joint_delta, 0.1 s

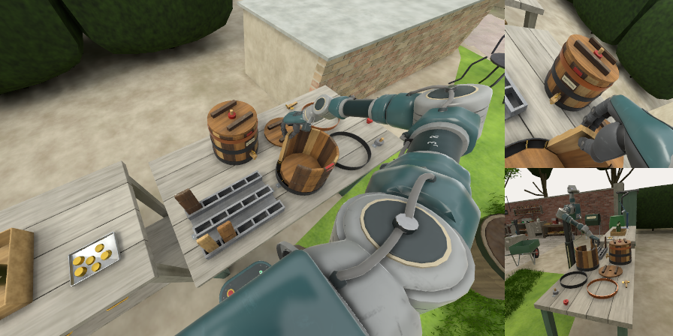R joints 72 78 -107 77 130 -25 -52, 507 -472 222, 1 1 -100, 93 37 2, 8, tips 16 34 124, 24 57 125, 7 57 125, -10 43 56, -22 42 51. Torso joints 898. Base. Head -31 58. Camera 112 -43 835, 45 -27 -85, -52 -85 0

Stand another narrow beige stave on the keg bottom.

R470486512482531512467492t503523491i497487495m499488494r500499501l500500500 B500500500
